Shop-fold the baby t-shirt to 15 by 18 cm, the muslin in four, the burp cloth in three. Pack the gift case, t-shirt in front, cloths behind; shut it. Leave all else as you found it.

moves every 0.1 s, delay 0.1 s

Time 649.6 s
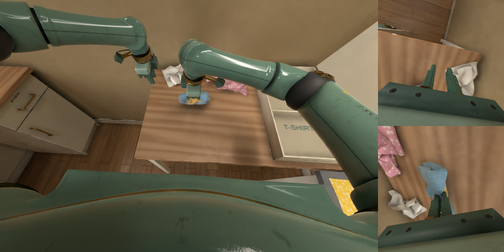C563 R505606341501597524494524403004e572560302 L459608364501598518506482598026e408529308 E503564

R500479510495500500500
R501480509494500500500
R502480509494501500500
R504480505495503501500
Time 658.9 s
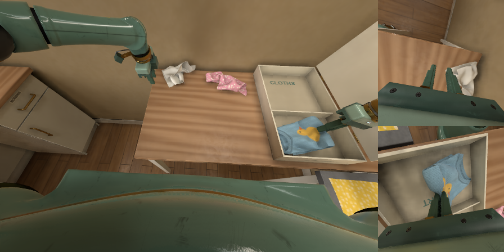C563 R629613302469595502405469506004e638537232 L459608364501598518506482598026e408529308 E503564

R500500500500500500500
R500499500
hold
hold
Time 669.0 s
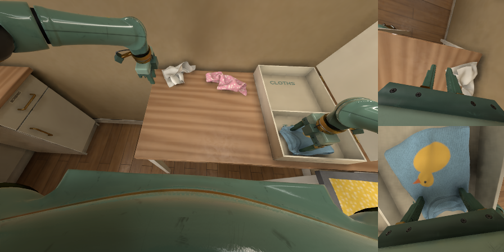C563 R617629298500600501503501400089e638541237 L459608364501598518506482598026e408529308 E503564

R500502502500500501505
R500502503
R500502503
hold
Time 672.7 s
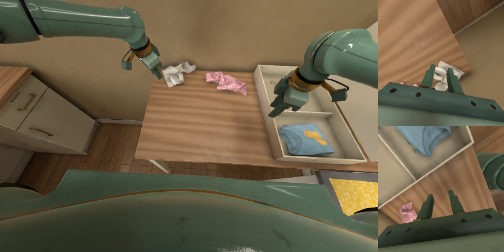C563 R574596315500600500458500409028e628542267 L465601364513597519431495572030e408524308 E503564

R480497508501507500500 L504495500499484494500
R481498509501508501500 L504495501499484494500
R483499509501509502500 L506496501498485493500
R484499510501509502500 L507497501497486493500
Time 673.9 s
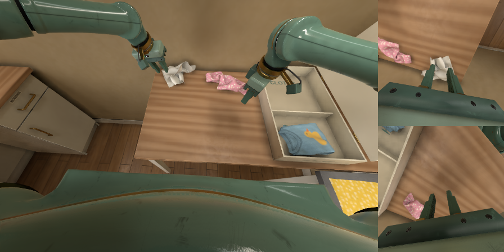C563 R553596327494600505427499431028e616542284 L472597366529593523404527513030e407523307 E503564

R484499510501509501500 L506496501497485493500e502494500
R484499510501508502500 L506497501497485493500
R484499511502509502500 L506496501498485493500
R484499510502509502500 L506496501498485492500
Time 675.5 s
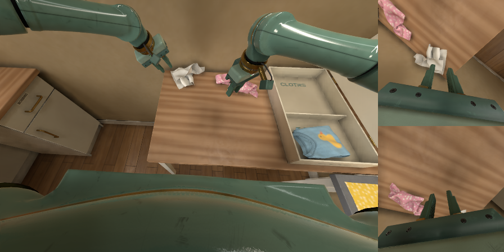C563 R542595335492599510415498447028e609542291 L477595368536589528412543478030e408520307 E503564

B504520500
hold
hold
hold
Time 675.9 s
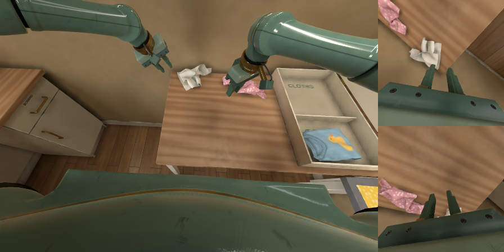C563 R542596335492599510415498447028e607542291 L476595368536589528412542478030e406521307 E503564

hold
hold
hold
hold
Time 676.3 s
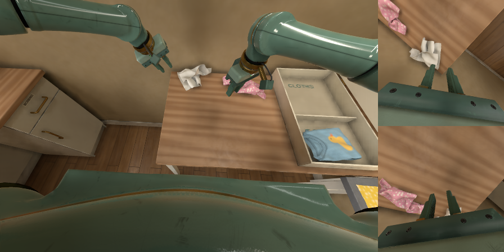C563 R542596335492599510415498447028e608542291 L476595368536589528412543478030e407520307 E503564

hold
hold
R500501500 L500501500
R500507500e501503502 L501507499e494519501
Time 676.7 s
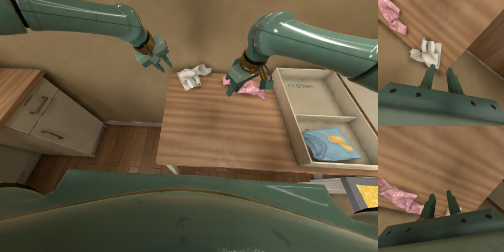C563 R542596335492599510415498447028e608543291 L476595368536589528412543478030e407521307 E503564

R500516500e502509504 L500516499e489537503
R500524500499500500500e503516506 L499526500499500500500e488547504
R500527501e503520506 L499528501e490548504
R500527499e503521506 L500528500e491547504
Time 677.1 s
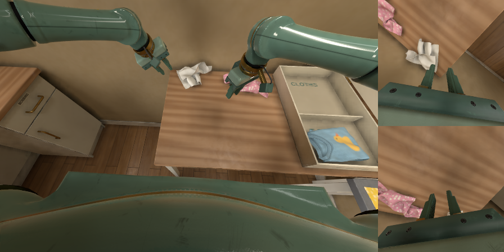C563 R542597332492599509415498447028e608540289 L476597365536589527412542478030e404526305 E503564

R500523499e504519506 L500523500e492543503
R501518499e504517506 L500518499e492539503
R500512499501500500500e504512506 L500511499e492534503
R500503499 Le496522501
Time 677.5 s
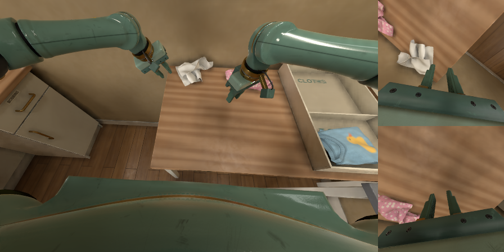C563 R542596327492599509415498447028e610538287 L476596360536589528412542478030e399537302 E503564

L500498499501500500500
hold
hold
hold
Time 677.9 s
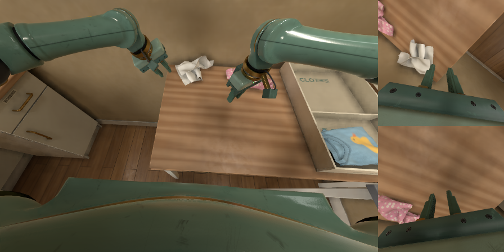C563 R542595327492599510415498447028e610537288 L476595360536589528412543478030e398539302 E503564

L509507510498496496500
L517511519497492491506
L521514523496490489500
L521513524497490488500
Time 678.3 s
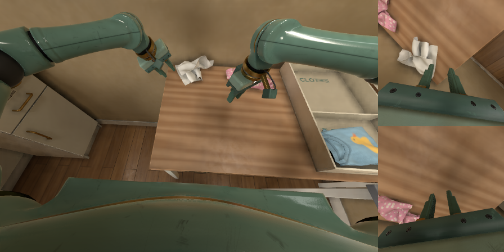C563 R542595327492599510415498447028e610537287 L481599366542586528419549469036e404543304 E503564

L521513524497490489500
L520512523497490489500
L513508515
L505503506500497497500
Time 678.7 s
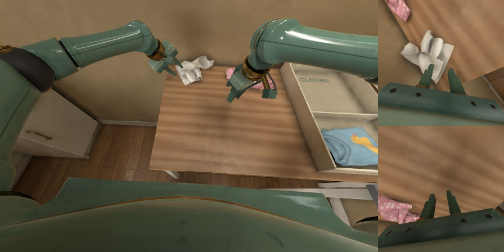C563 R542595327492599510415498447028e610537287 L489604375550582529430558457036e412549307 E503564

hold
L500499499
hold
L503502502
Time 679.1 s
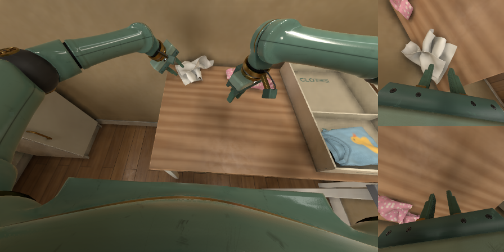C563 R542595327492599510415498447028e610537288 L489604375550581530431558457036e412549307 E503564

L505505503
L506508504
L506508504501500500500
L506508503
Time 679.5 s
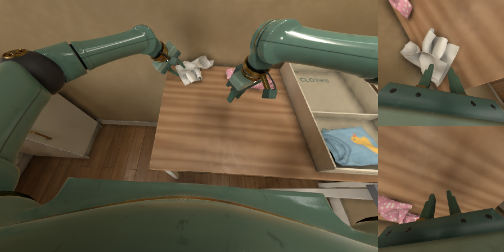C563 R542595327492599510415498447028e610537287 L491606377550581531431559457036e416551307 E503564

L506507504
L506507504
L506507504
L503504502
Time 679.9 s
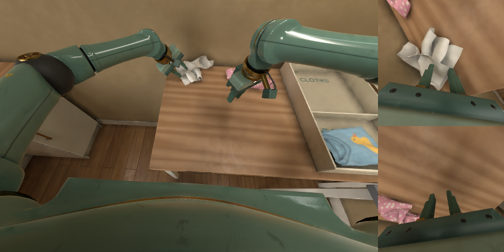C563 R542595327492599510415498447028e610537287 L494610379550581531431559457036e419553308 E503564

hold
L500500500501500500500
hold
hold
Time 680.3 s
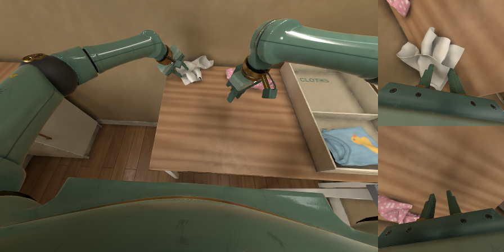C563 R542595327492599510415498447028e610537288 L494610379550581531431559458036e420553308 E503564

L501500500
L502500501
L503500501
L502500501
hold
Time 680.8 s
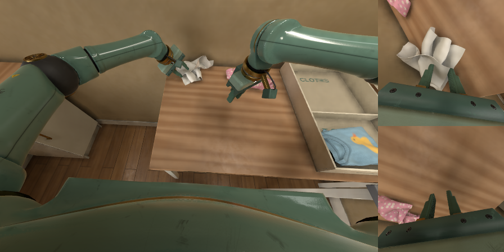C563 R542595327492599510415498447028e610537288 L495610379550581531431559458036e421553308 E503564

L501500500
hold
L501500500500500500492
hold
hold
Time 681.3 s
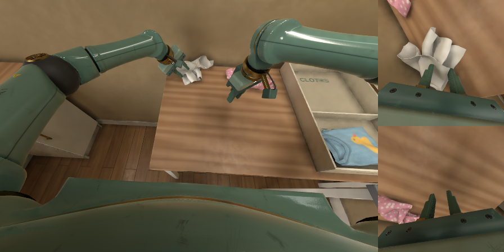C563 R542595327492599510415498447028e610537288 L495610380550581531431559458028e421553309 E503564

hold
L499498499500500500495
hold
hold
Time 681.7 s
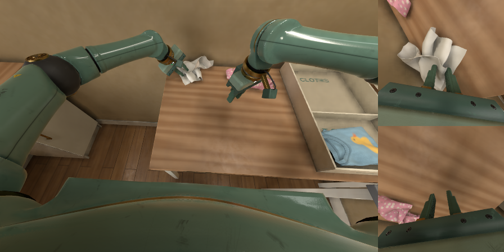C563 R542595327492599510415498447028e610537287 L495610380550581531431559458023e421553308 E503564

hold
L500499500500500500493
hold
hold
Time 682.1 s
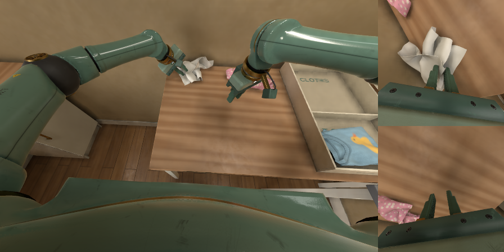C563 R542595327492599510415498447028e610537287 L495610380550581531431559458016e421553309 E503564

hold
L500499499500500500495
hold
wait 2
L500499500500500499497
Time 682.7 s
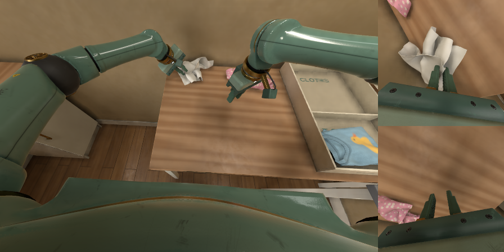C563 R542595327492599510415498447028e610537287 L495610380550581531431559458011e421553309 E503564

L500499500500500499497
L500499499500500500500
hold
L500499499500500500495
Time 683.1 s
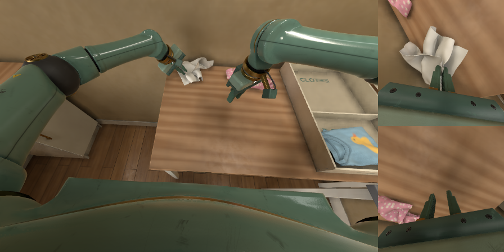C563 R542595327492599510415498447028e610537287 L495610380550581531431559458005e421553308 E503564

hold
hold
hold
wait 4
R493500505501501500500 L497491500502503503500
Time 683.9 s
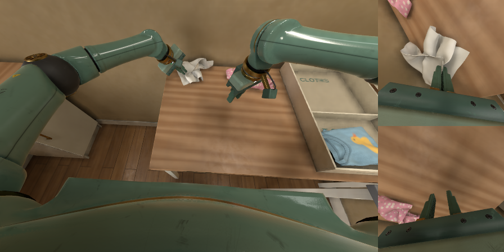C563 R542595327492599510415498447028e610537287 L495610379550581531431559458002e421553308 E503564

R487500510502502501500 L494483499503505506500
R484500512503503501500 L492478499504506507500
R485500512504503501500 L491479499504507507500
R486500512503502501500 L489483499504511507500
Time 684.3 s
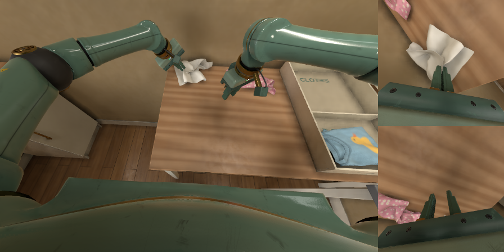C563 R536596332491599513413499451028e605538291 L492602379546583531423555467002e419548309 E503564

R487500511502501501500 L486489500505513508500
R488501510501501501500 L485492500506514508500
R489501510501501501500 L485491500506515509500
R489500510501501501500 L486491500506515508500
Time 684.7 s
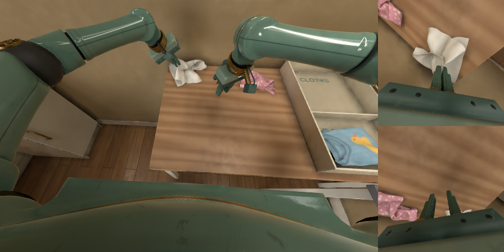C563 R531596336490598515412498452028e601539294 L486598379542586530413547487002e416546309 E503564

R489500510501501501500 L485491500506515508500
R488500510501501501500 L485492500506515508500
R488500510501502502500 L485492500506515509500
R488500510 L485491500506515509500
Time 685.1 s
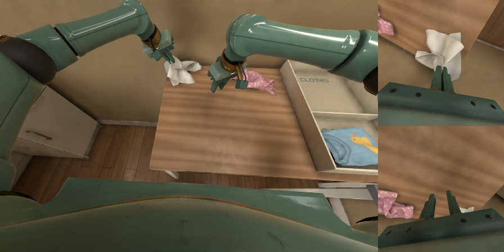C563 R526596341489598516411497454028e596540297 L480595380538588529407536511002e414544308 E503564

R489501510501501501500 L485491499506514508500
R489501510502501501500 L485491499506514508500e493491499
R490500509 L486493499505513508500
R494499506 L491494500503509505500
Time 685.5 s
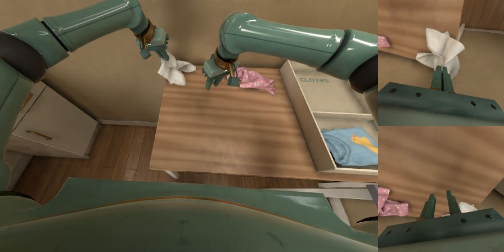C563 R522597345488598518411497455028e592540298 L475592380534589529408525530002e411542307 E503564

L496498500501504502500
hold
R500500499
hold
hold
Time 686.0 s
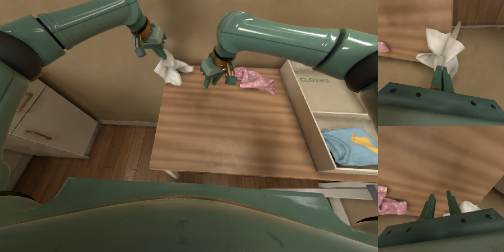C563 R521597346487598518411497455028e590541299 L473591380533590529409522535002e410540307 E503564

hold
R492501504499506501500 L500499500500502495500
R483503509499512501500 L499499500499504491500
R478504512499515501500 L496499501499505488500
R479503512499516501500 L497499502499505487500
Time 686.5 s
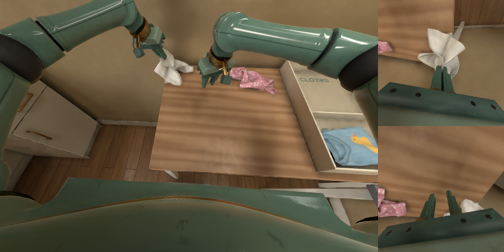C563 R517598348488598518406495465028e584541302 L473591380541587526412530538002e408543306 E503564

R481503511499515502500 L498499501499505487500
R480504511499515502500 L499499501499505488500
R480504511498515502500 L498498501499505488500
R479504511499514501500 L498499501499505489500
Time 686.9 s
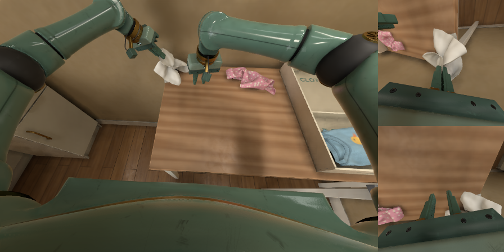C563 R509599353490598518402493484028e576541304 L472591381556580522421543543002e407547305 E503564

R478507512499514501500 L498499500499503492500
R476510513500514502500 L500499499500501497500
R475511514500513502500
R475510514500513502500
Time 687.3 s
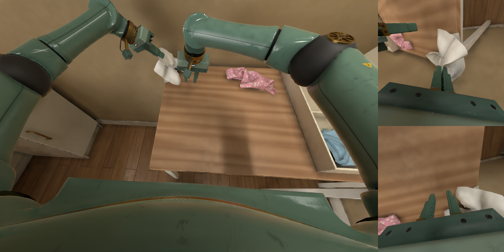C563 R499603359492598517401490507028e559543305 L471591381565574519428552546002e407550304 E503564

R474511515499513502500
R476510514500512502500
R484506508500508501500
R494502503
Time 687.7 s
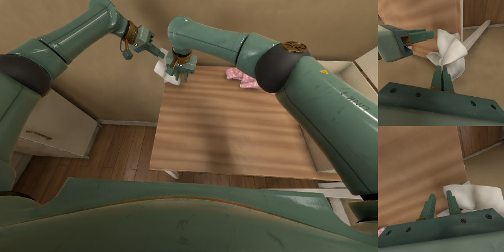C563 R490607364492598517403488523028e545545303 L471591381565574519428552546002e407550304 E503564

hold
hold
R498503502506501495500
R495508504512503491500
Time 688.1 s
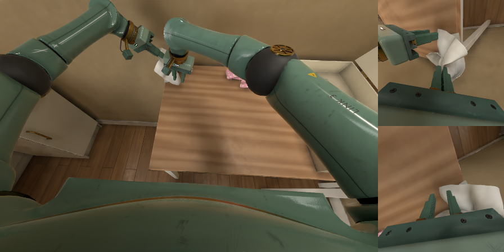C563 R488608365492598517404488526028e541546303 L471591381565574519428552546002e407550304 E503564

R493510503514504488500
R494509503513504489500
R496507502509502493500
R499505501
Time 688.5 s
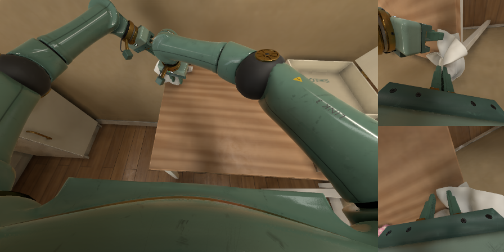C563 R486612367509593535405498530028e534547300 L471591381565574519428552546002e407550304 E503564

R501504500
R500505499
hold
hold
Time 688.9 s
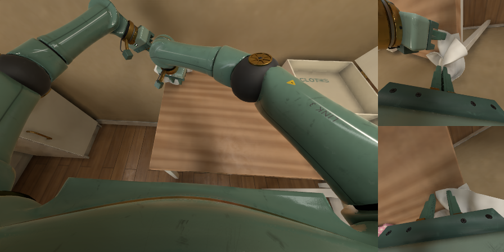C563 R486613367510592537405498530028e534548300 L471591381565574519428552546002e407550305 E503564

hold
R500505500500500500496
R499505500499500500492
R499505500499500499500
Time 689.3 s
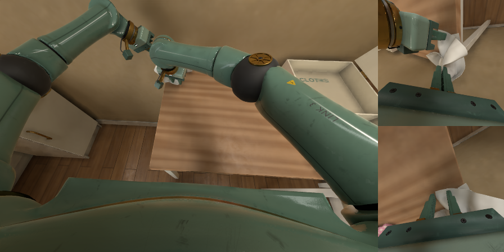C563 R485613367509592538405497530020e534548300 L471591381565574519428552546002e407550305 E503564

R500505499499500499495
R499505499
R499505499499500500496
hold
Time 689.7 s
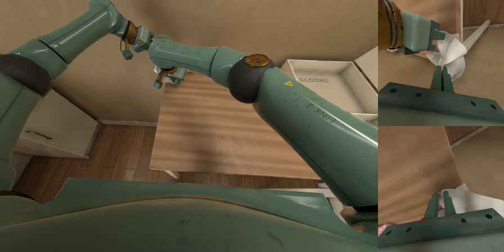C563 R485613367510592537405498530010e532548300 L471591381565574519428552546002e407550305 E503564

R499505500499500500497
hold
R499505499
R499505500
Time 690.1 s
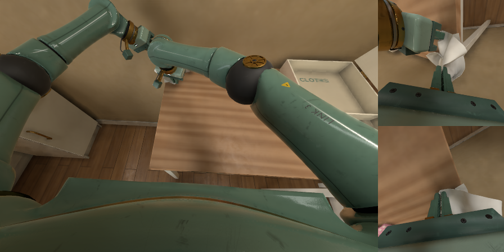C563 R484613368510592537405498530004e531548299 L471591381565574519428552546002e407550305 E503564

R498505500500500500495
hold
R498505499
hold
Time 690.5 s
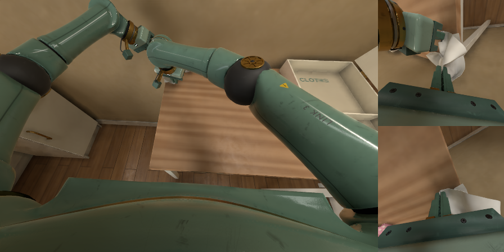C563 R484613368510592538405498530002e530548299 L471591381565574519428552546002e407550305 E503564

hold
hold
hold
R504499497499497502500 L501499499
R509493495499495505500 L503499498500500502500
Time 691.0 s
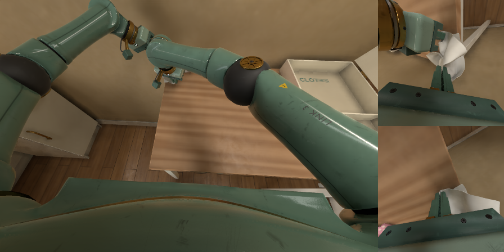C563 R484613367509592538404497529002e532548300 L472591381565574519428552546002e407550304 E503564

R513488495499494506500e544487515 L505498497
R514485492499494506500 L507497495500500503500
R515489487498492504500 L506499489501502503500
R517493482498490502500 L507500483502504504500
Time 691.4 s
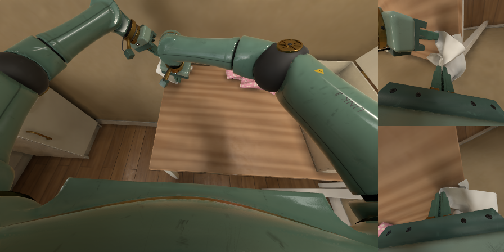C563 R489608364499593538403490520002e550543305 L474590379562576519426549547002e406549304 E503564

R518496478497489501500 L507502480502505504500
R518496477497490501500 L508501480502505504500
R519496477497490501500 L508502480501505504500
R519496477497489501500 L508502480501506504500
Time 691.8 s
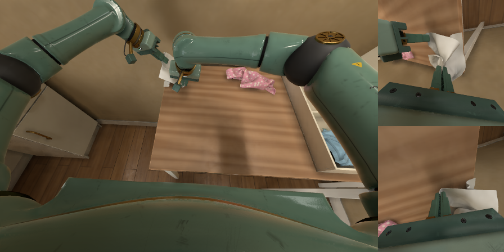C563 R496607356493593535401490508002e561542305 L476591372559579517427543552002e403549303 E503564

R518496478497489501500 L508501480502506504500
R517497478497490501500 L508501480502505504500
R518497478498490501500 L507501480502505504500e495494498
R518496478498489501500 L507502480502505505500
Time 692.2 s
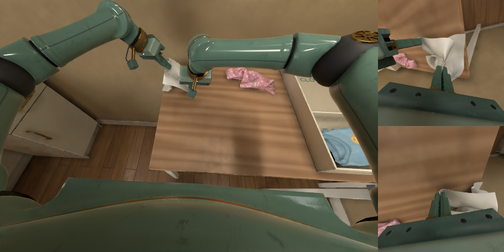C563 R503606348487594531401488493002e575541304 L480592363555582515428538559002e401548302 E503564

R518496478497489501500 L508501480502505505500
R518497478497490501500 L508502480502505504500
R516499477497491500500 L506503478501506503500
R514501476498491500500 L505505475500506503500
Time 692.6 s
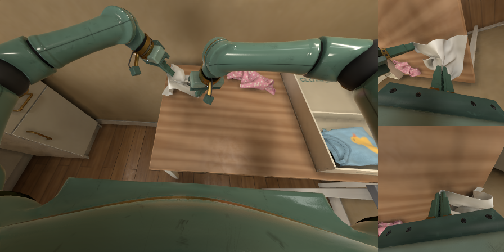C563 R511604338480595525404486478002e589540300 L483593354551585513431531566002e399547301 E503564

R512501475498491499500 L505505474499507503500
R512501475498491499500 L505505474499507503500
R513501475497492499500 L505505474499506504500
R514501475497492499500 L505506473499506504500
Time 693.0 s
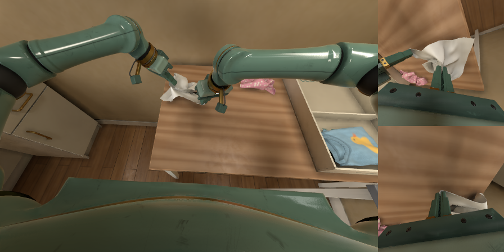C563 R516605328478595520407485466002e597541296 L486596343549587508436530571002e398547300 E503564

R513501475498492499500 L505505474499507503500
R512502475498491499500 L504505474499507503500
R512502475497491499500 L504506474499506503500
R514501476497491499500 L504506474499506504500
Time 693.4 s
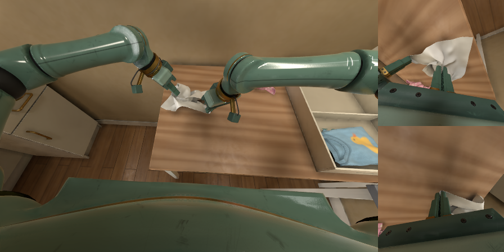C563 R520605318475596515412484456002e603541292 L489598332547588502442529576002e398548300 E503564

R514501475498492499500 L504506474499507504500
R513501476498492499500 L504505476500506504500
R509501484 L501503485500504503500
hold
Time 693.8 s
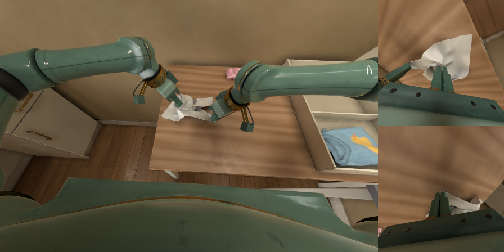C563 R524605310473596511417483448002e609542288 L492600322544590498447528580002e399548301 E503564

hold
hold
hold
L506504508502502501500
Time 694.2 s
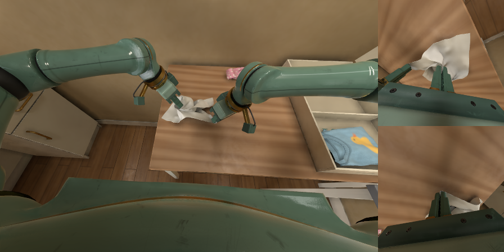C563 R524605309474596511417483448002e609541288 L492600322544590497447528580002e399548301 E503564

R503501499 L513508514502503502515
L510506512502503502507
L504500505
L500498501501500500507
